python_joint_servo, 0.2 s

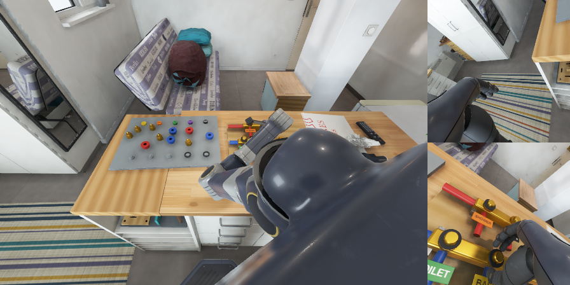R joints 17 40 69 96 -16 -78 -38, 309 -611 973, -1 0 -100, 57 -82 0, 37, tips 15 21 124, 24 72 125, 6 73 125, -10 41 60, -22 41 53. L joints 89 54 -77 120 50 -81 18, 422 330 1065, 0 0 -100, -100 0 0, 96, tips 15 12 123, 21 -106 124, 4 -106 125, -13 -107 122, -28 -104 102. Torso joints 691. Base. Head -45 48. Camera 89 -56 1551, 47 -47 -74, -71 -71 0
right.servo_j([0.292, 0.692, 1.209, 1.667, -0.285, -1.357, -0.657])
right.gripper.move(0.037)
right.move_thumb(0.015, 0.021, 0.124)
right.move_index(0.024, 0.072, 0.125)
right.move_middle(0.006, 0.073, 0.125)
right.move_ring(-0.010, 0.041, 0.060)
right.move_little(-0.022, 0.041, 0.053)
left.servo_j([1.559, 0.937, -1.352, 2.090, 0.869, -1.418, 0.307])
left.gripper.move(0.096)
left.move_thumb(0.015, 0.012, 0.123)
left.move_index(0.021, -0.106, 0.124)
left.move_middle(0.004, -0.106, 0.125)
left.move_ring(-0.013, -0.107, 0.122)
left.move_little(-0.028, -0.104, 0.102)
torso.move(0.691)
base.move(0.000, 0.000, 0.000)
head.move(-0.784, 0.837)

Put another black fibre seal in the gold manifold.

right.servo_j([0.292, 0.692, 1.209, 1.669, -0.285, -1.359, -0.658])
right.move_thumb(0.015, 0.022, 0.124)
right.move_ring(-0.010, 0.039, 0.064)
right.move_little(-0.022, 0.040, 0.055)
